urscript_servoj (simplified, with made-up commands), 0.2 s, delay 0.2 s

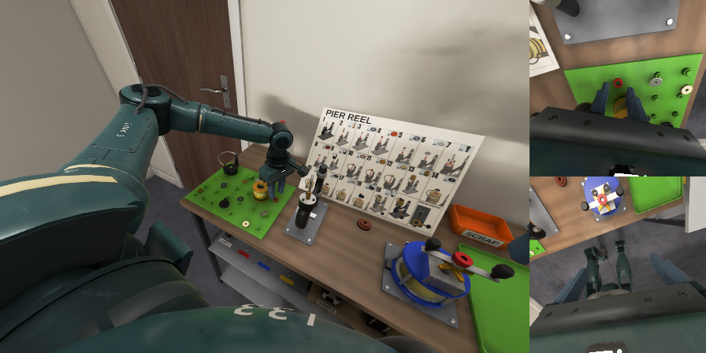R joints 131 45 -94 119 -52 98 -105, 317 -154 317, 0 0 -100, 0 -100 0, 110. L joints 99 53 -115 98 93 -72 -61, 472 284 41, 0 0 -100, -97 24 0, 30. Torso joints 331. Base. Head 37 40. Camera 97 51 481, 61 46 -64, 60 -80 0
right: servoj([2.2928, 0.7907, -1.6440, 2.0699, -0.9114, 1.7116, -1.8328])
right: rq_move(0)
left: servoj([1.7329, 0.9219, -2.0108, 1.7077, 1.6275, -1.2512, -1.0600])
left: rq_move(186)
set_torso([0.331])
set_base([0.000, 0.000, 0.0000])
set_head([0.6456, 0.6994])

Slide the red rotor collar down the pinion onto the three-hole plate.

left: servoj([1.6749, 0.9072, -2.0187, 1.6838, 1.5945, -1.2012, -1.0577])
set_base([0.000, 0.000, -0.0002])
set_head([0.6432, 0.6995])
